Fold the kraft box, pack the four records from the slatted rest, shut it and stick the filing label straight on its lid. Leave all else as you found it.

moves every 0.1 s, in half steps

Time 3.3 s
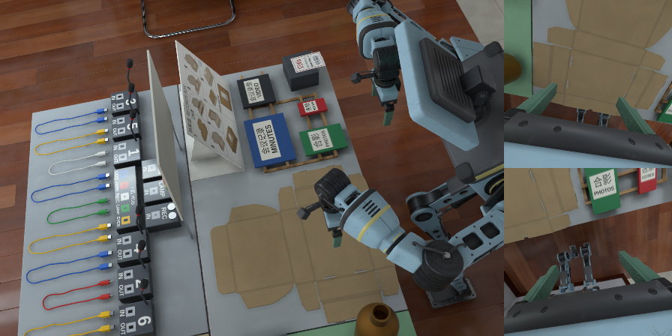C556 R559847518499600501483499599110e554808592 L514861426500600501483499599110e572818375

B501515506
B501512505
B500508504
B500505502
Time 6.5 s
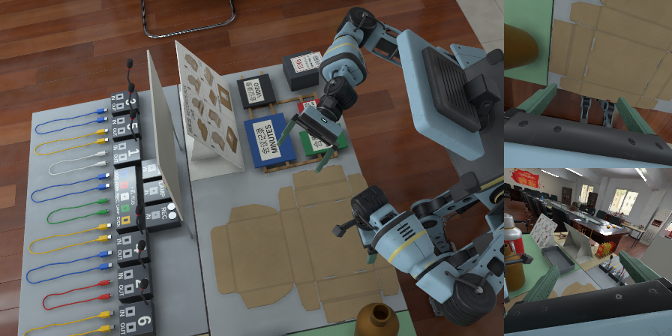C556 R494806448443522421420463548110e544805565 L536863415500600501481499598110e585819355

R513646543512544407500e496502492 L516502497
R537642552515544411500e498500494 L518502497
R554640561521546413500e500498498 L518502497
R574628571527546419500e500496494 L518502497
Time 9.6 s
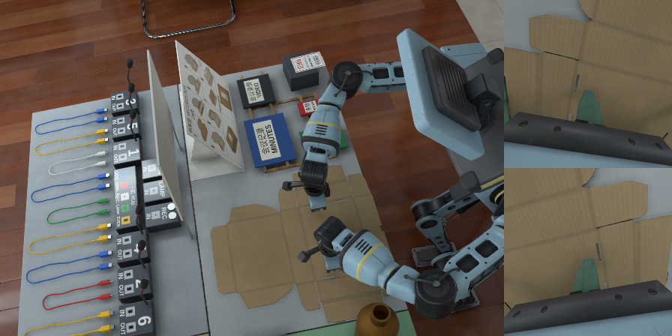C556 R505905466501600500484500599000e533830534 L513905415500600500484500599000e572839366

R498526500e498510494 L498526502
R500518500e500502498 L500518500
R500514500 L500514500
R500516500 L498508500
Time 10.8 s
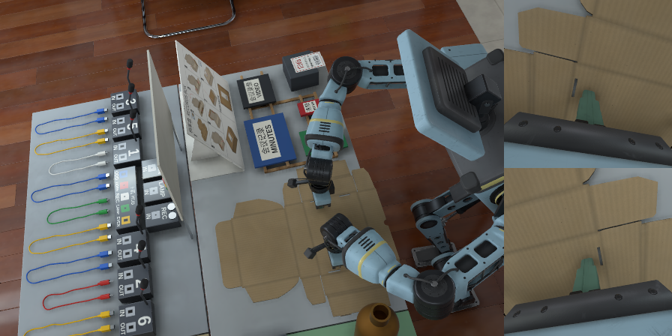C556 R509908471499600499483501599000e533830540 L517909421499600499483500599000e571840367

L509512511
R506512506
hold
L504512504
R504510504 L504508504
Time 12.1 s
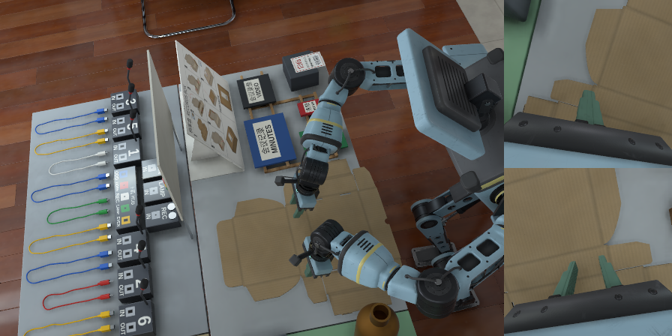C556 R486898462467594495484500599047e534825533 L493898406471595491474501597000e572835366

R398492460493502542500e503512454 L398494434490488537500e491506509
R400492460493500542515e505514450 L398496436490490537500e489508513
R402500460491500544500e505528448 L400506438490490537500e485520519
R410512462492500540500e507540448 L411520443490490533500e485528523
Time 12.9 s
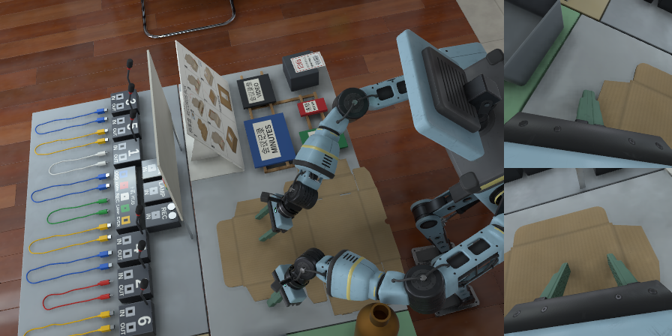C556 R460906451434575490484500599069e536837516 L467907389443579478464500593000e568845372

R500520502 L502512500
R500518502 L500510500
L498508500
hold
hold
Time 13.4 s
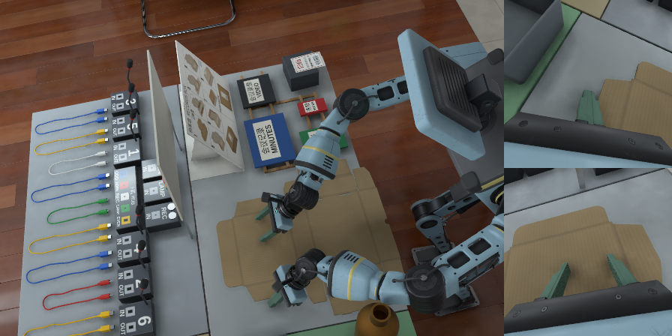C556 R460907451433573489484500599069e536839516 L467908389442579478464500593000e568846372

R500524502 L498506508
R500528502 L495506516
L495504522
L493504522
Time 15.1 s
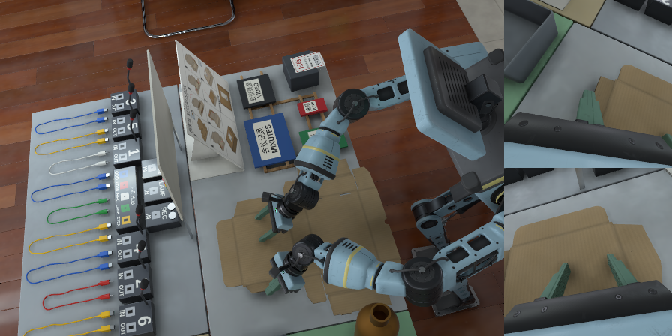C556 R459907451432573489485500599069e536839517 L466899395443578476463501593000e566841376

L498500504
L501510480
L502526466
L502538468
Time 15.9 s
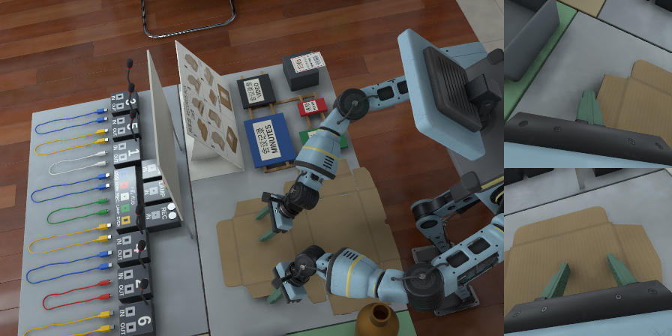C556 R459907451432573489485500599069e536839517 L467908391443579478464500593000e567846373

L493490520500504500500
L491482523500510500500e498480504
L490478527500514500500e498480502
L490476533502516500500
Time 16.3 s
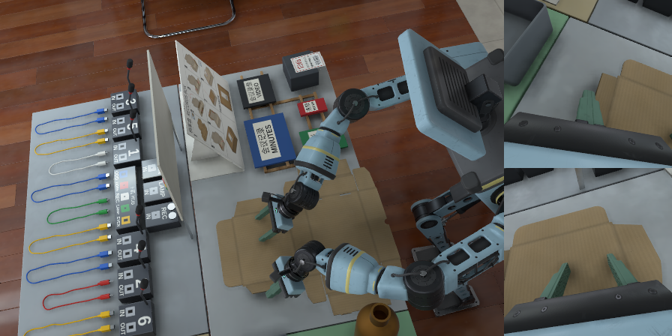C556 R459907451432573489485500599069e536839517 L466903395441579481470501595000e567843374

L490482537508518500500
L489490541512520503500
L489500545514516503500
L489510547516512501500
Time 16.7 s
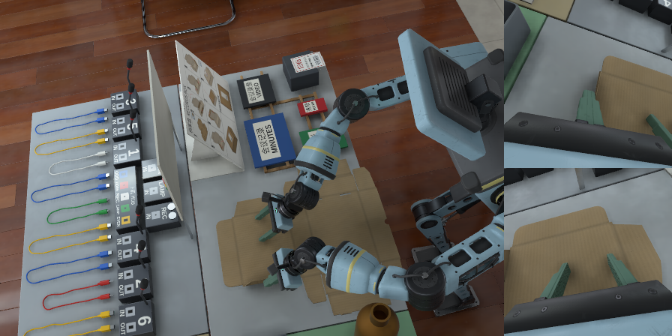C556 R459907451432573489485500599069e536839517 L464900403438578495482492598000e567843373

L487516549516508501500
L489522549514504503500
L489534545
L492540540
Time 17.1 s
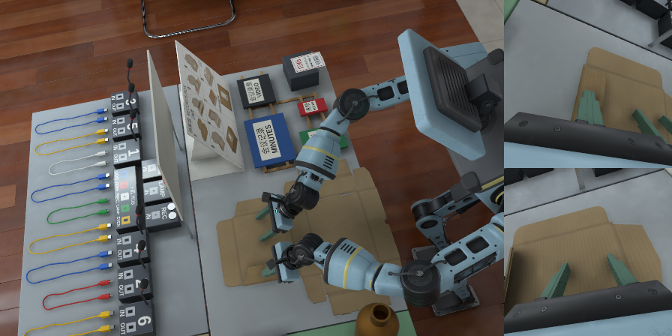C556 R459907451432573489485500599069e536839517 L463904412437578502484485598000e566847377

L492532526e491508521
R502528500 L495516514
L498488504496502498500
L498464494490500497500
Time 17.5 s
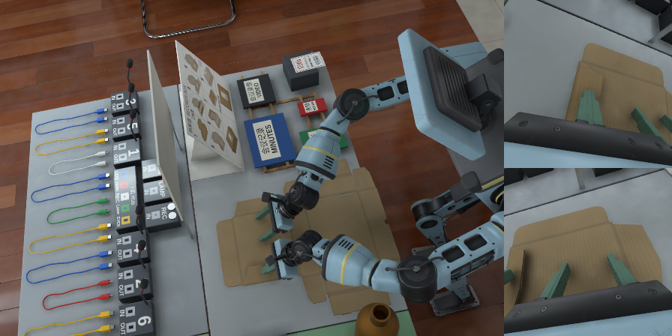C556 R459907451432573489485500599069e536839516 L462904414437578500485488598000e564847379

L499438486488500497500
L501432482488500497500
L499456486492500498500
hold
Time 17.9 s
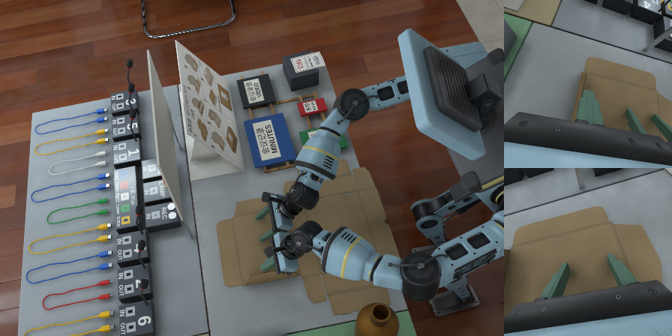C556 R459907451432573489485500599069e536839516 L463892411438579495484495599000e564840378

hold
hold
hold
hold
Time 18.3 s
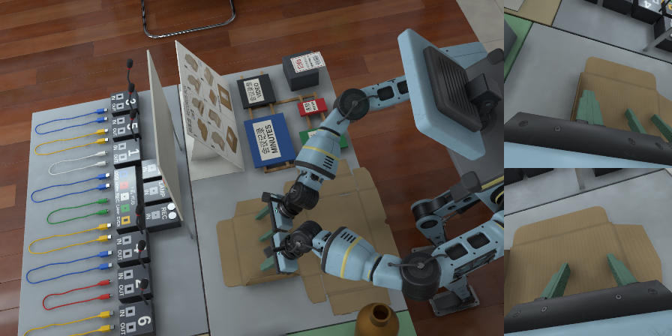C556 R459907451432573489485500599069e536839516 L463893411439579495484495599000e564840378

L496504498
L494506498
hold
hold
hold
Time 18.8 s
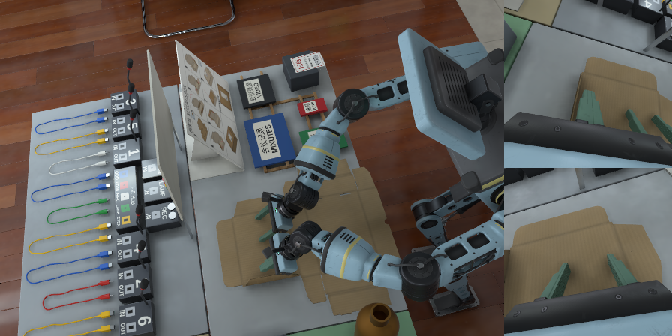C556 R459907451432573489485500599069e536839516 L463893411439579495484495599000e564840378

R502512500 L497506520498500502520
R502494506502500496483 L497508542496500504540e491492521
R496468534e492462534 L501512546494500504540e488498525
R490444570500500498464e488444569 L504512538494500506540e491506519
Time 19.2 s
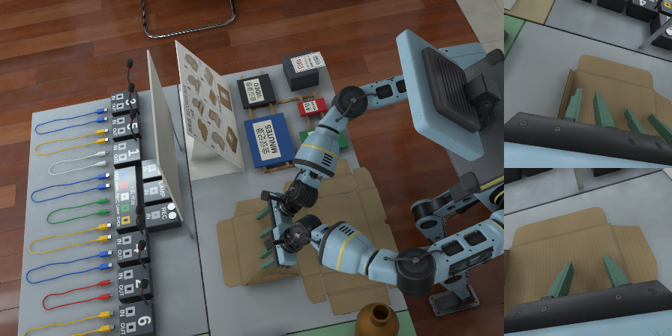C556 R459904454433574490485500599052e535835520 L462894418437577492485497599029e563839382

R484454599e488452595 L506524532496500506538e493512516
R481476617500500500462e492466604 L504534530496500506526e495514516
R479498623e496482602 L503550518e495522516
R483512611e503494588 L502556508498500502500
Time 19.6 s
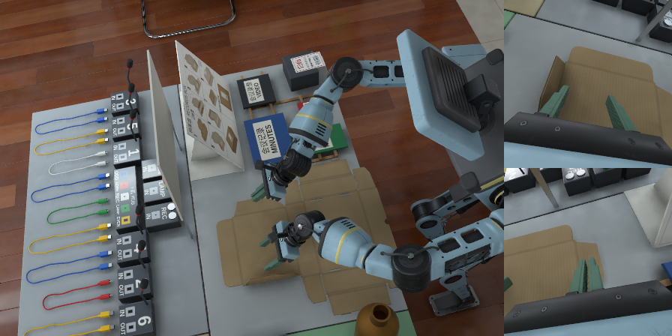C556 R455897478433574490485500599000e533827541 L463902424434575490485500599070e561843386

R490538568e501516548 L500546500
R497556524e497532510 L500530500
R500546504e496532498 L500520500
R498524500e498522500 L502524498
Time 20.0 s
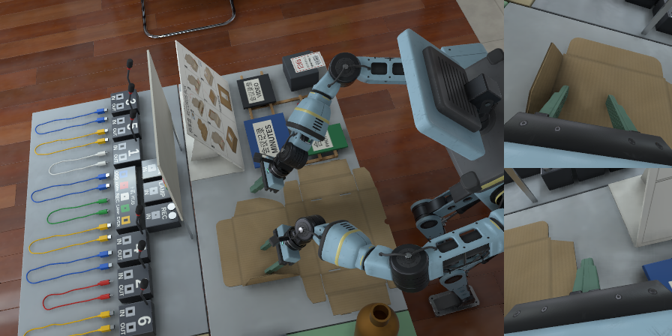C556 R454906487434574490485500599000e533832547 L463907424433574490485500599070e561846387

R498514500e500516504
R498510498e500516504
R498508500500500498500
hold
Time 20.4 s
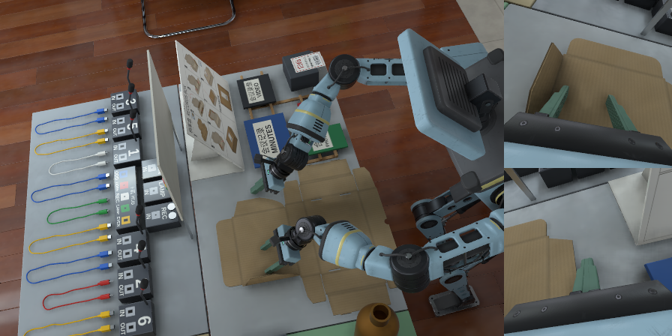C556 R454907487434574490485500599000e533835548 L463907424432573489485500599070e561846387

hold
R501508488 L502528498
R501506478 L500530498
R502506470 L500532500
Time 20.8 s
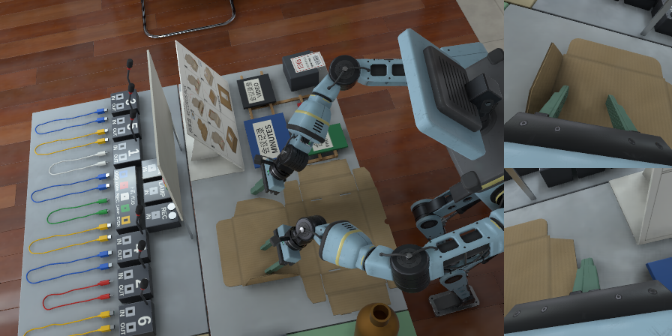C556 R455907486434574490485500599000e533835547 L463907424432573489485500599070e561846387

R502506474
hold
hold
hold
R499506488
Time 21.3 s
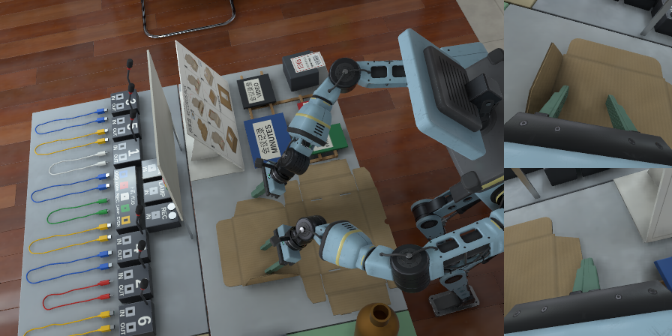C556 R455907483434574491485499599000e533835545 L463907424432573489485500599070e561847387

R499506484
hold
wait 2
R499502484
R499500484
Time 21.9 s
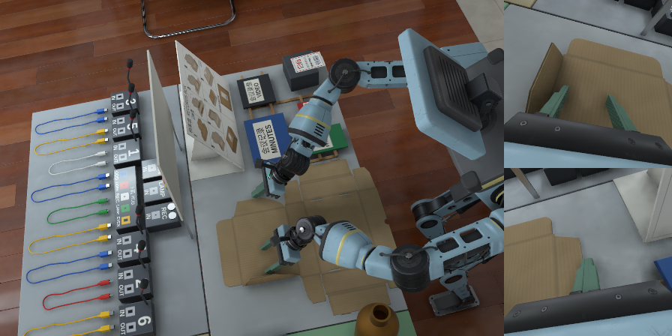C556 R455907483434574492486499599000e533835544 L463907424432573489485500599070e561846387

R499492482
R499482480
R499476478
R501474476 L502532500
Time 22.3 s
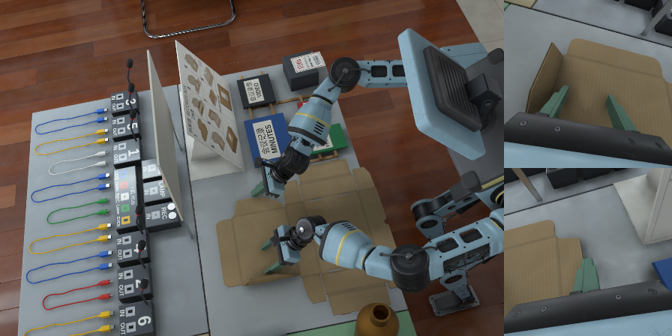C556 R455904482434574492486499599000e533834544 L463907424432573489484500599070e561846387

R502476474
R502480470e501486488
R502486470e501484484
R502494474e501494490
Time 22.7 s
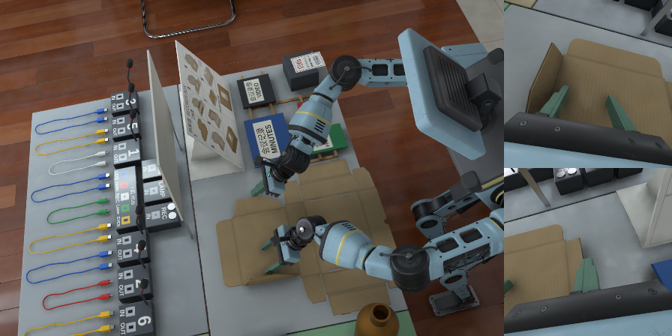C556 R455899479434574491486499599000e533830542 L463907424432572489484500599070e561847387

R498504498e500502508
R495512520e501504524
R494528530e500510526
R492538528e501516520
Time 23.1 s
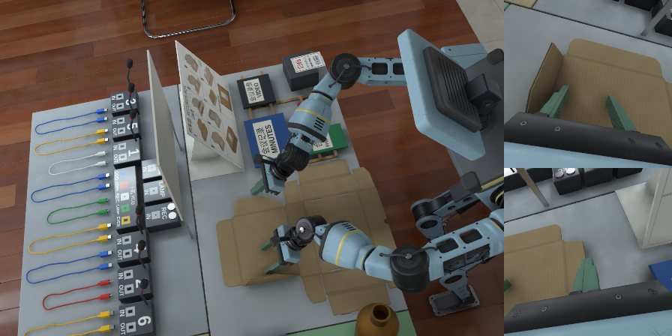C556 R455900482434574490485500599000e533831545 L463907424432572489484500599070e561847387

R495542518e500518508
R496532500
R499518486
R499506478
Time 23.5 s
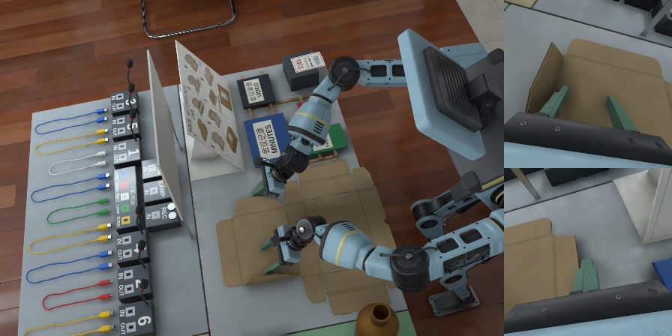C556 R455907483434574490485500599000e533835545 L463907424432572489484500599070e561847387

R499492478
R501482476
R502478470
R502478466
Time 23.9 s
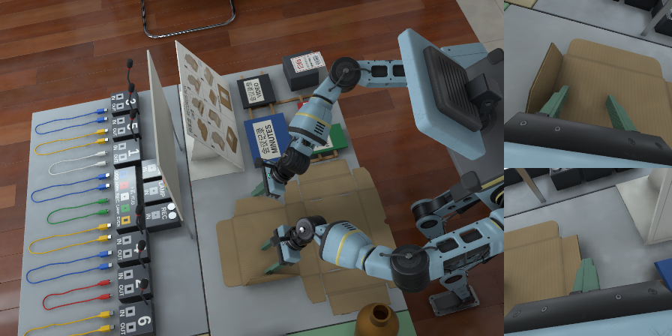C556 R455903480434574491486499599000e533833543 L463907424432572489484500599070e561847387

R502484464492498498500
R502492460488498497500
R505502456486498497500
R505512450486498497500e499510480
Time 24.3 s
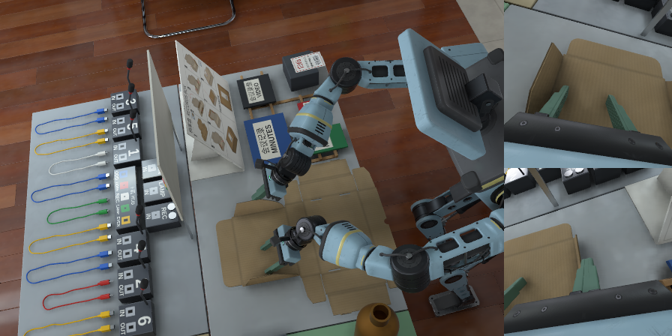C556 R456899473434574485485506599000e533833541 L463907424432572489484500599070e561847387

R505516448486498497500e499512476
R505522448486498497500e500518474
R505534454490500497500
R504540460
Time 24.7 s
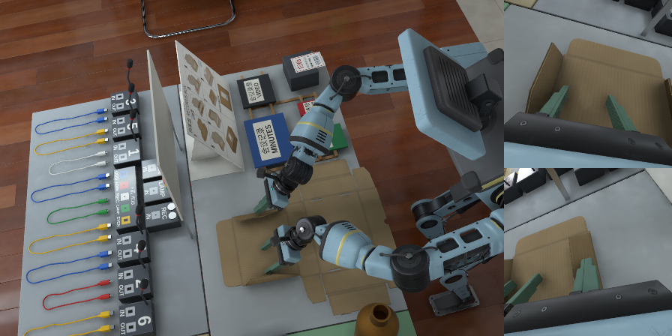C556 R458903464435573479485515598000e532836536 L463907424432572489484500599070e561846387

R502532474
R501516484500498498500
R500490496506498498500
R500464504510498501500
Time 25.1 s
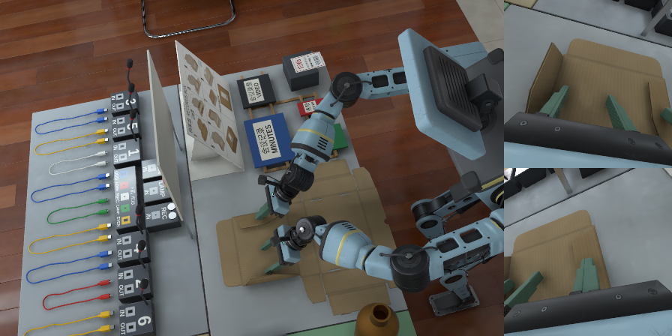C556 R459905461435574480485513598000e533838532 L463907424432572489484500599070e561846387

R495438514512500501500e502452506
R493432518512500501500e504446506
R493456512508500500500e502470504
R496488504e500494502
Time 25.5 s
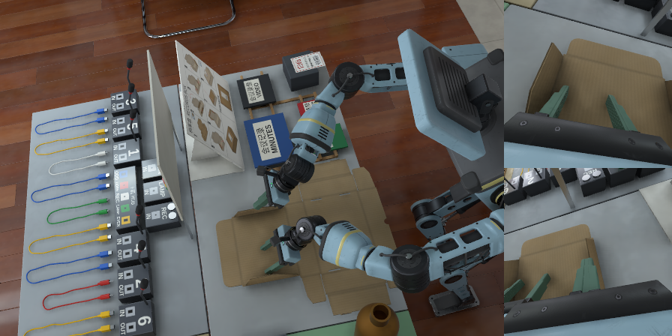C556 R458892464434574486485506599000e533829534 L463907424432572489484500599070e561847387

Re500500500
hold
R498502500 L502530500
R528498506504500494500 L502518500
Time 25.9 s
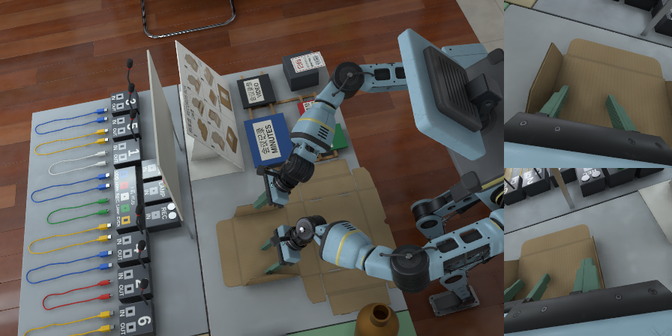C556 R458892464434574486485506599000e533829534 L463907424432573489484500599070e561846387

R565492514507500488500 L504500500500500492503
R595484518509500487500 L530474506503500482500
R615482521509500485500e510450539 L563450512506500472504
R625486520507500484500e512450535 L593450516506500460500
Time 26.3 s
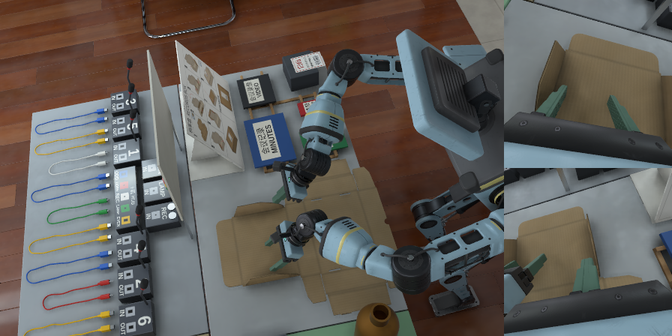C556 R477889467442581490485501599000e534821542 L470902425441580491484500599075e562842383

R627496520505500484500e510464529 L615472519507502448503
R625506518505500486500e509476525 L623486521509502444500
R623508515503500488500e507480516 L623488521509500444520
R625508514503500488500e506484508 L615502519507500454500
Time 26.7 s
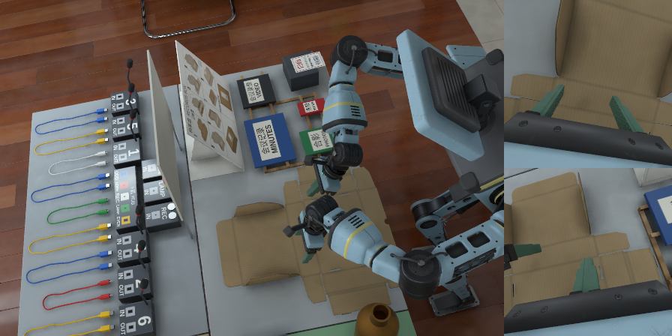C556 R505889471450586492484500599000e536814547 L495898430475597496484500599092e564836378

R627506514503500488500e504488502 L603518516504500466512
R628510512503502488500e503490490 L574542510503500480500
R626512508503502488500e501490476 L536554506500500492500
R623522493e497500450 L514550503
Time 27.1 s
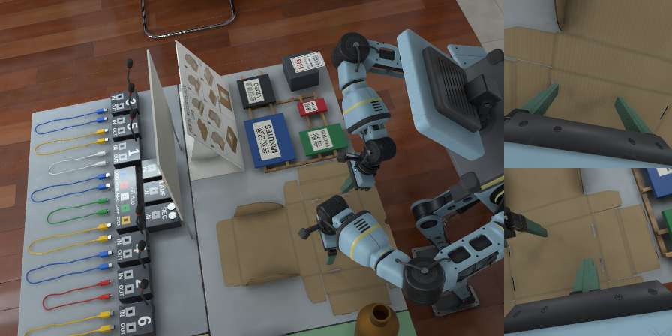C556 R532891473457590493485500599000e537812545 L511905432491600498484500599104e566839375

R620532477e495510420 L504530500500500498500
R618540469e498520398 L502518500
R614542467e503530392 L502514500
R592562474e506546398
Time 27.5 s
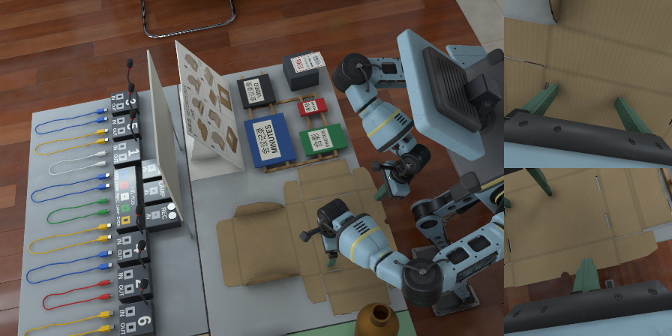C556 R558898468458590494485500599000e537816525 L511909432491600499484500599104e566841375

R563588482
R525582489 L502514498
R494558496
R486532499
